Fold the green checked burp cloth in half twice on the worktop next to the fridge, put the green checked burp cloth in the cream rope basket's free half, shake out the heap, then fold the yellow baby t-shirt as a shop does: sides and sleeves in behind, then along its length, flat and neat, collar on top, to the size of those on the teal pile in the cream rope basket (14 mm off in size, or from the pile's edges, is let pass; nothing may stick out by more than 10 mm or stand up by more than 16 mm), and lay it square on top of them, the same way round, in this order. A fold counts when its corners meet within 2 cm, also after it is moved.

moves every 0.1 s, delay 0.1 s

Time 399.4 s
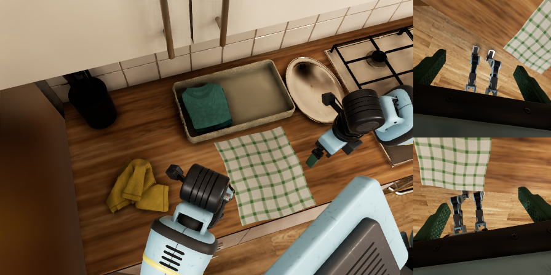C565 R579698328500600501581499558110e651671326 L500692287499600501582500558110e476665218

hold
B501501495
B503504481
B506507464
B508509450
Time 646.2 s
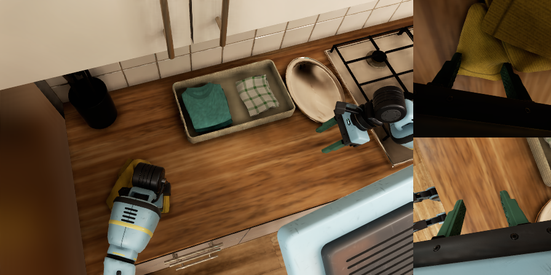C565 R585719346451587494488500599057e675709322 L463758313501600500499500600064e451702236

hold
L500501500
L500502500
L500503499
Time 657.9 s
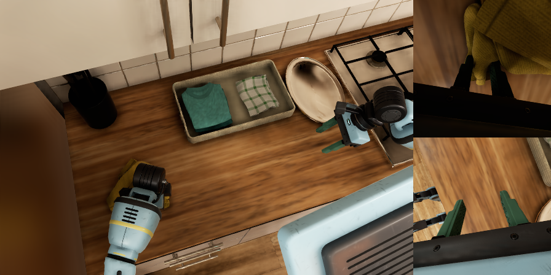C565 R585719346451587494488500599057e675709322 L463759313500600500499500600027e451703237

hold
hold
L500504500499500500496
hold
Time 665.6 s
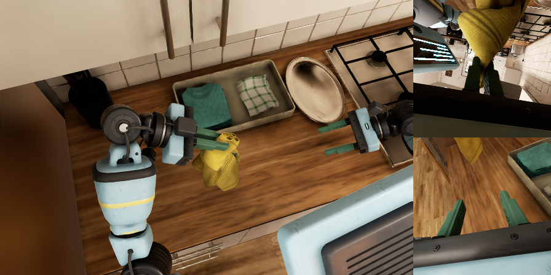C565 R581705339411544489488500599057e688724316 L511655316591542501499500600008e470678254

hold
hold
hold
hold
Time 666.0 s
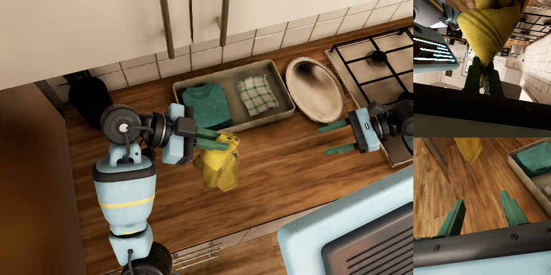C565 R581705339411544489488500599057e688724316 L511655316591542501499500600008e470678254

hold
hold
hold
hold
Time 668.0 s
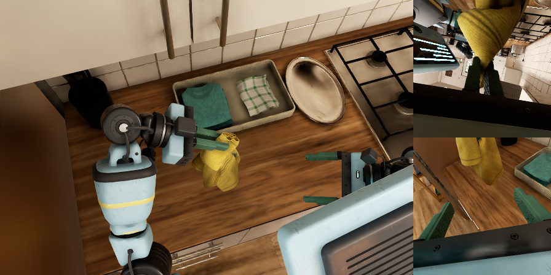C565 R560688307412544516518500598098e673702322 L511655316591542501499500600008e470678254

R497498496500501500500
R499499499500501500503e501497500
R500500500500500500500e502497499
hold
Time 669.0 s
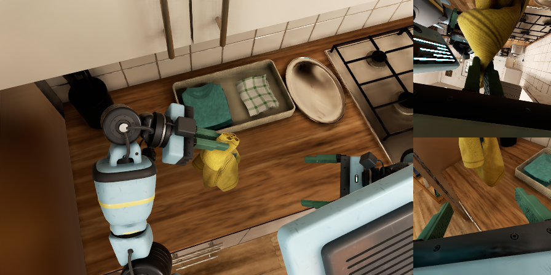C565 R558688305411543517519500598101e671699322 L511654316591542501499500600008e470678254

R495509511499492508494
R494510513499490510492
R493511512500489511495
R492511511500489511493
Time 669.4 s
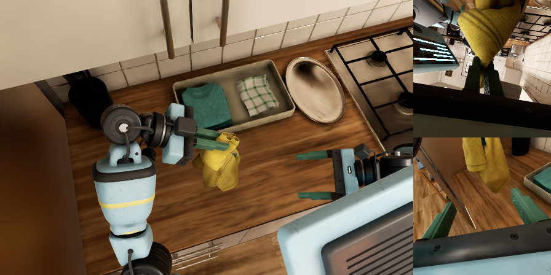C565 R556692310405531504505503600087e674710322 L511655316591542501499500600008e470678254

R492510512499489511500
R492509511499489511495
R493509510499489510500
R493510509500489510495
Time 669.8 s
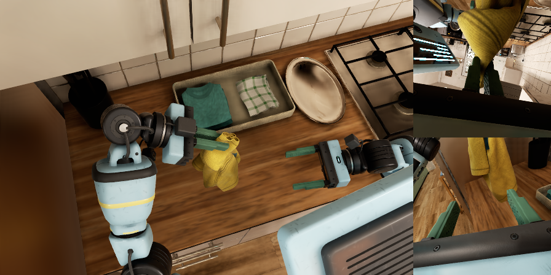C565 R553696315402516487488503599078e674725322 L511655316591542501499500600008e470678254

R492509508500489511500
R492508507499489511495
R492508506498489511500
R492508506497490511494
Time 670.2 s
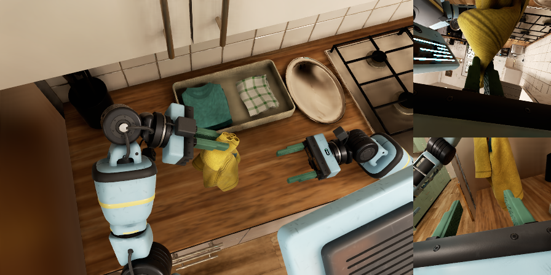C565 R549699318404500471471502596068e667740320 L511655316591542501499500600008e470678254

R490508505496490511500
R488507504495491511495
R485506502494491511500
R483506501494491511495
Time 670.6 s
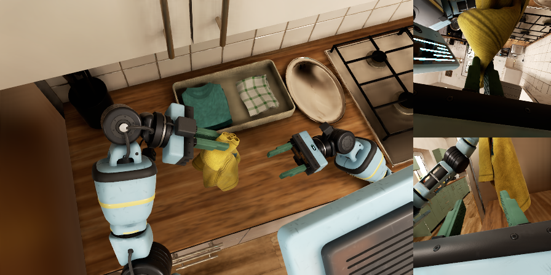C565 R545703321411482458457502590057e654754316 L511655316591542501499500600008e470678254

R500502501500500500500
hold
hold
R499502501500500499500
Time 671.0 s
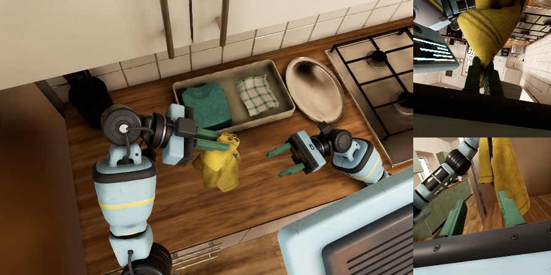C565 R545702321412481458457501590052e651755315 L511654316591542501499500600008e470678254

hold
R500500502500500500500
Re505495503
R500500501e509491505
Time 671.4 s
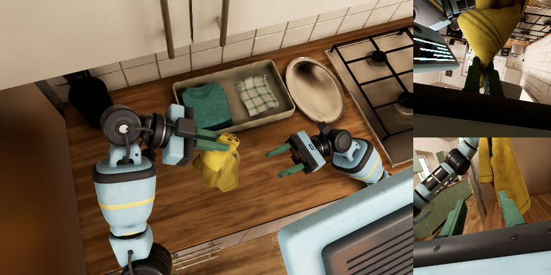C565 R545702321412481457456502590052e651755315 L511654316591542501499500600008e470678254

Re510490504
hold
hold
hold
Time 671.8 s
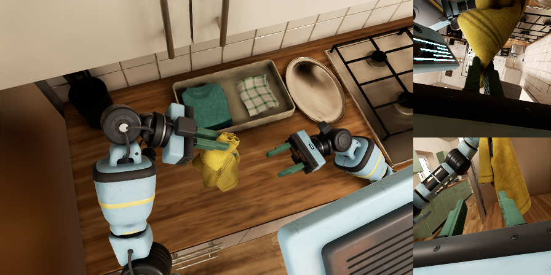C565 R545702321412481457456502590052e654752317 L511654316591542501499500600008e470678254

hold
hold
hold
hold
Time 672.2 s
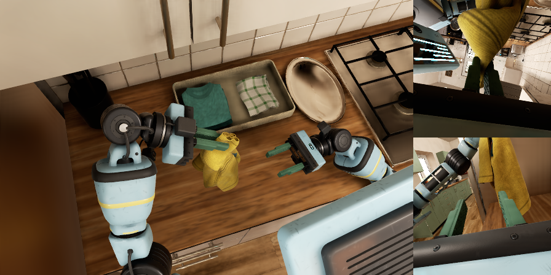C565 R545702321411481458456502590052e654752316 L511655316591542501499500600008e470678254

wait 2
R500498500 L500498500
R500493499e489505494 L500493499e502499504
R500485499501500500500e480505488 L501485498501500500500e503495506
R500478498e479497488 L501478498e506488507
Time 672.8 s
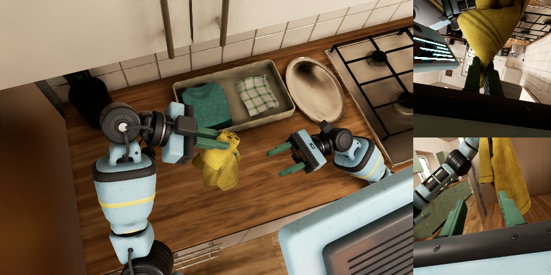C565 R545700321412481457456501590052e652753316 L512652316591542501499500600008e470678255

R500472499e481489490 L501472498e511481508
R500475499500500500500e485486491 L501475499e509480505
R500479499e490484491 L501479499501500501500e506480502
R500480500e491483491 L499479499e506479501
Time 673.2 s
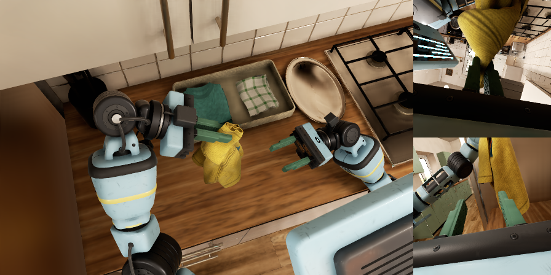C565 R545689321411481457457501590052e644749311 L512641315591542501499499600008e474670258

R500479500501500500500e491481490 L500479499e507478500
R500479499e491480490 L500479500e508477500
R500480499e492480489 L500480500e509477499
R500482500e492481488 L500482501e511477499
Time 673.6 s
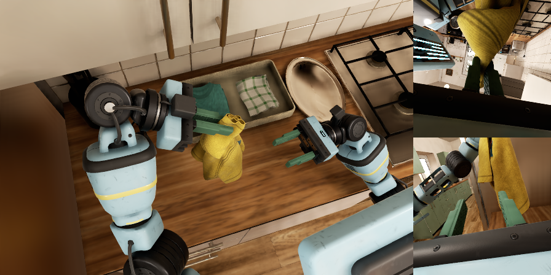C565 R545679320411482457457500590052e640740307 L512631314591542502499499600008e477660258

R499486501499500500500e491482486 L499486502e512478499
R499493502e492484483 L499493504499500500500e509481497
R499501503499500500500e493494487 L499502505499500499500e505490498
R499504502499500500500e495501495 L499505504
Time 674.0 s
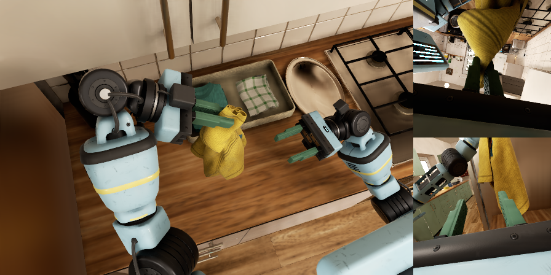C565 R545674321412481457457500590052e636732301 L512626315591542501499499600008e482651257

Re498504500 L499504503499500500500
hold
hold
hold
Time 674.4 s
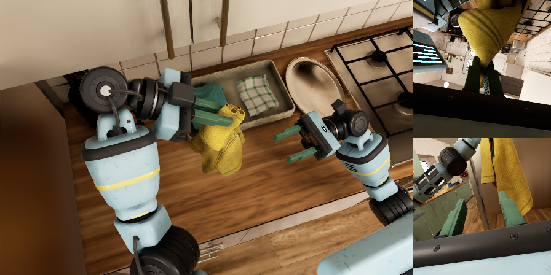C565 R545675321412481458457501590052e635733299 L511627316591542501499501600008e483650257

hold
hold
hold
hold
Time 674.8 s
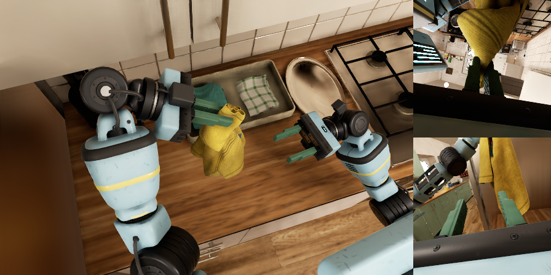C565 R545675321411481458457501590052e635733299 L511627316591542501499501600008e483650257

L500499499
hold
hold
hold
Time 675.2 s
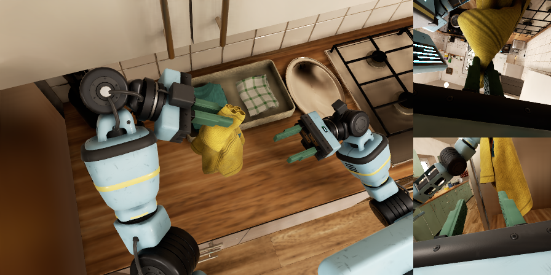C565 R545675321411481458457501590052e635733299 L511627316591542501499500600008e482650257

hold
hold
hold
hold
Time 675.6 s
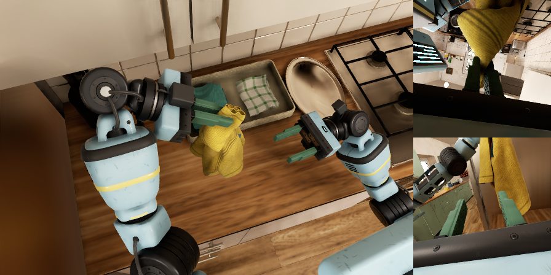C565 R545675321411481458457501590052e635733299 L511627316591542501499500600008e482650257

hold
hold
hold
hold
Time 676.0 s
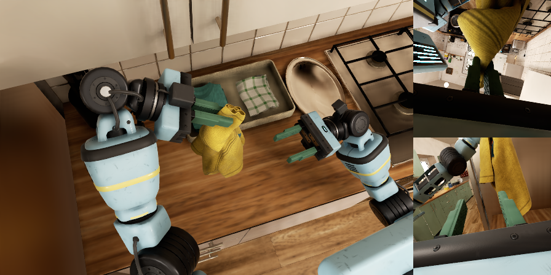C565 R545675321411481458457501590052e635733299 L511627316591542501499500600008e482650257

hold
hold
hold
hold
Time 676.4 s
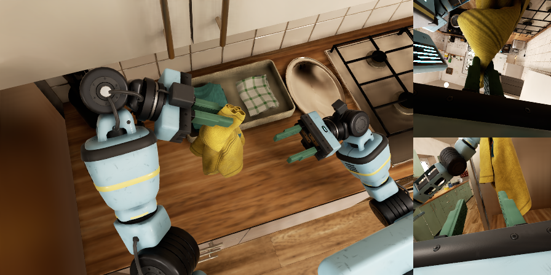C565 R545675321411481458457501590052e635733299 L511627316591542501499500600008e482650257

hold
hold
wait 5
R505499500501501498491 L501500500500497500500
R509498500501503496496 L502501500500493500500
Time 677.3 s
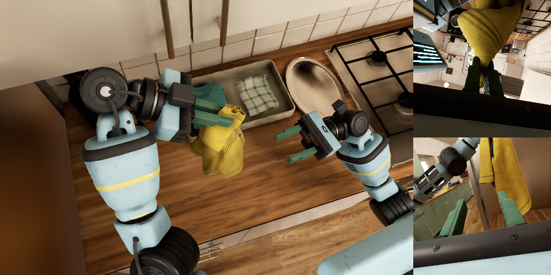C565 R545675321411481458457501590049e635733299 L511627316591542501498500600008e482650257

R513498500502505494500 L503502500500490500500
R514498500503505493510 L504502501500488500500
R514497500504505493500 L506502501500486500500
R512497500503506493514 L508503502501486499500
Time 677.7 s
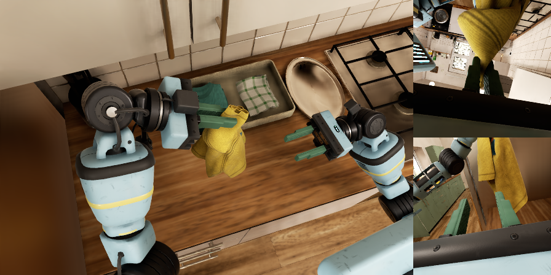C565 R551674321407491464463502593043e642732302 L513628316589542516482501598008e474656252

R509497499503506492500 L508503502501487499500
R507498498503506492516 L508503502500487500497
R505497498503506493500 L508503502500486500500
R503498497503506493500 L509503502500486500500
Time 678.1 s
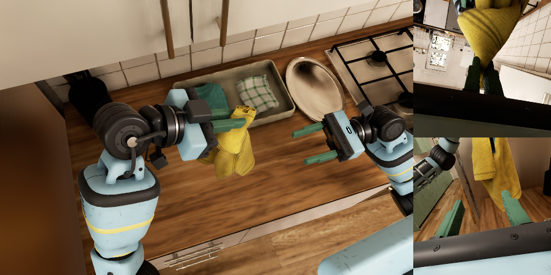C565 R554673321404503473473501596061e649728305 L517629317584542534463500593008e466661245

R500497496502507494500 L510502503500487500500
R498497497501508495500 L511502503500487500500
R496498497501509495500 L513504504500486500500
R494497495501508495503 L515503504500486500500e495495488
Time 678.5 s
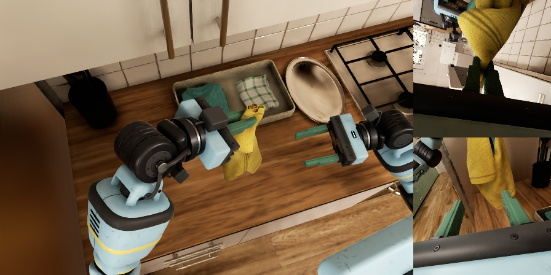C565 R554672319402513484484500599061e653725307 L522631319576542550445500583008e462662239

R493498495501507495500 L514503504500488500500e497492490
R493499496501507495500 L513502503500490500500
R494500497500505497500 L510502503500492500500
R496498498500503498500 L507500502501494500497
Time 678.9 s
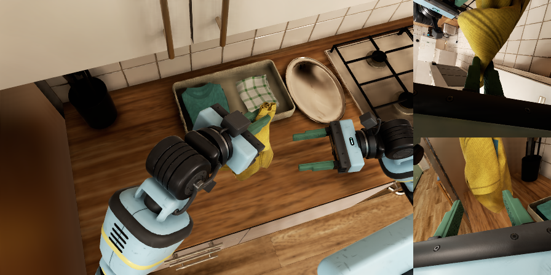C565 R551671317402520495495500600064e653721309 L528632320566542562431500573008e460659235

R497499499
L500500500500499500500
hold
L500500500
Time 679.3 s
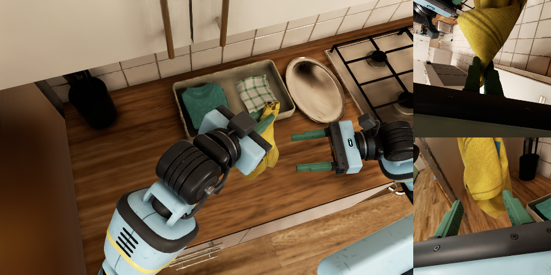C565 R550671317402521497497500600064e652719310 L529632320564541565429500570007e460658235

hold
hold
hold
hold
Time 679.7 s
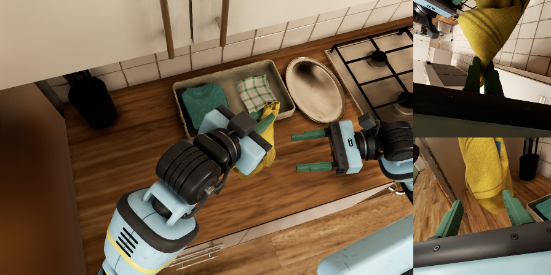C565 R550671317402521496496500600064e652719310 L529632320564541565429500570007e460658235

hold
hold
hold
hold
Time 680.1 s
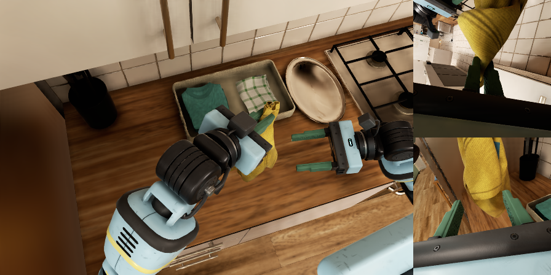C565 R550671317402521496496500600064e652719310 L529632320564541565429500570007e460658235

hold
hold
hold
hold
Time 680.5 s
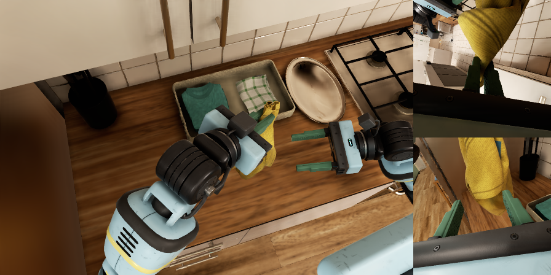C565 R550671317402521496496500600064e652719310 L529632320564541565429500570007e460658235

hold
hold
hold
hold
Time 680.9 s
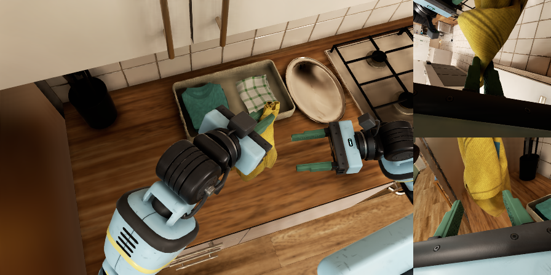C565 R550671317402521496496500600064e652719310 L529632320564541565429500570007e460658235

hold
hold
hold
hold
hold
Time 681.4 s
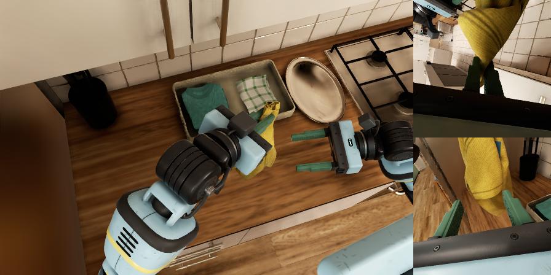C565 R550671317402521496496500600064e652719310 L529632320564541565429500570007e460658235

hold
hold
hold
hold
hold
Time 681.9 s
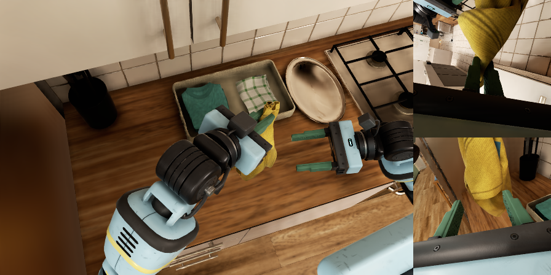C565 R550671317402521496496500600064e652719310 L529632320564541565429500570007e460658235

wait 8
R497502501500500500503
R492503502500500500505
R488504503
R486504503500501500503
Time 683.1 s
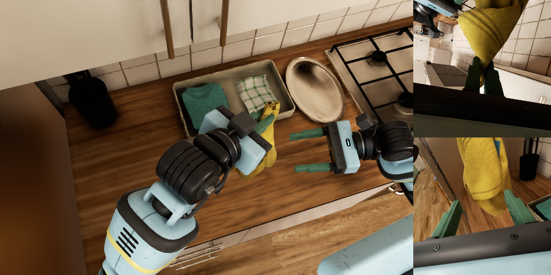C565 R549671317402521496496500600069e651719310 L529632320564541565429500570007e460658235

R485505503
R485504502501500501500
R484504501
R484504500500500500500
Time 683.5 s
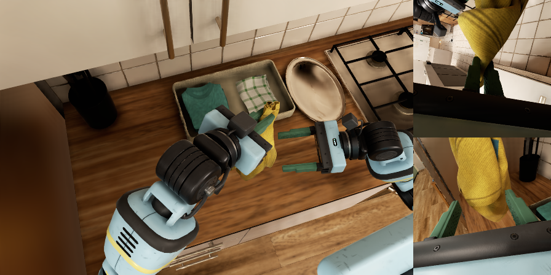C565 R542673319402521497497500600072e647720310 L529632320564541565429500570007e460658235

R486503500
R488502500
R491502499
R494501499
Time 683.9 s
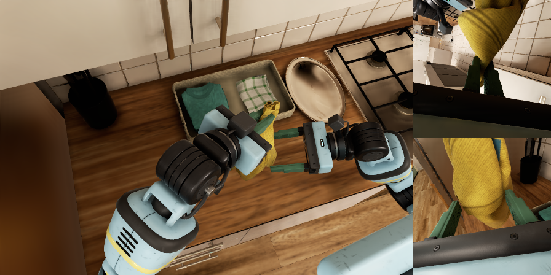C565 R536675319402521497497500600072e642719309 L529632320564541565429500570007e460658235

R497501500
hold
hold
R500500500500500500492
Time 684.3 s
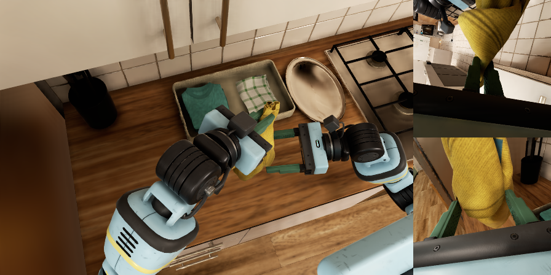C565 R534675318402521497497500600072e641719309 L529632320564541565429500570007e460658235

hold
hold
R500500500500500500496
hold
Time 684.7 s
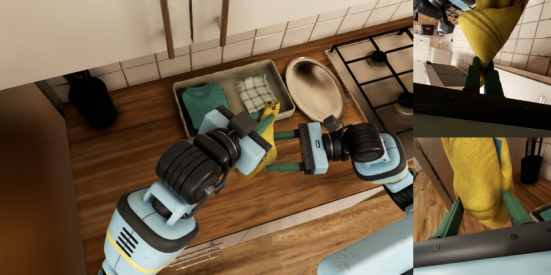C565 R534675318402521497497500600064e641719309 L529632320564541565429500570007e460658235

hold
R500500500500500500492
hold
R500500500500500500493
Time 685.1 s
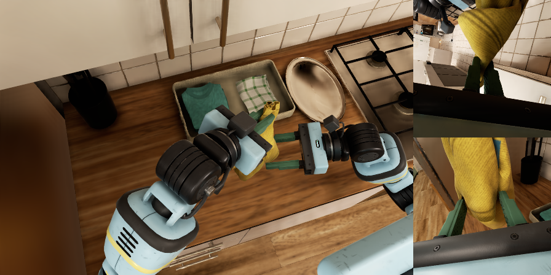C565 R534675318402521497497500600052e641719309 L529632320564541565429500570007e460658235

hold
hold
hold
R500500500500500500492
hold
